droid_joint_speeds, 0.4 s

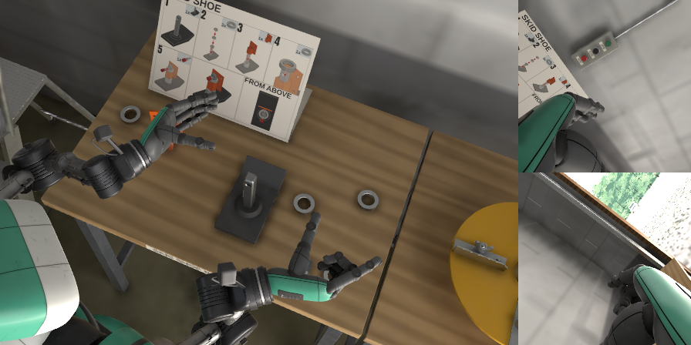R joints 58 10 12 142 -26 -92 82, 424 -403 494, 99 -9 11, -10 -99 8, 72, tips 15 -12 123, 15 105 124, 6 44 80, -10 40 71, -21 38 71. L joints 71 13 -47 124 0 -83 146, 513 -69 419, 59 -80 11, -81 -58 12, 96, tips 15 12 123, 21 -106 124, 4 -106 125, -13 -107 122, -28 -104 102. Torso joints 230. Base. Camera 48 -449 1344, 41 23 -88, 57 -82 5

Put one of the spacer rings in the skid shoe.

[0.00, 0.00, 0.00, 0.00, 0.00, 0.00, 0.00, 0.29, 0.001, 0.004, 0.002, 0.000, -0.016, 0.004, 0.000, -0.001, -0.009, 0.001, 0.000, -0.005, 0.002, 0.001, -0.008, 0.00, 0.00, 0.00, 0.00, 0.00, 0.00, 0.00, 0.00, 0.000, 0.000, 0.000, 0.000, 0.000, 0.000, 0.000, 0.000, 0.000, 0.000, 0.000, 0.000, 0.000, 0.000, 0.000, 0.000, 0.000, 0.000, 0.000]
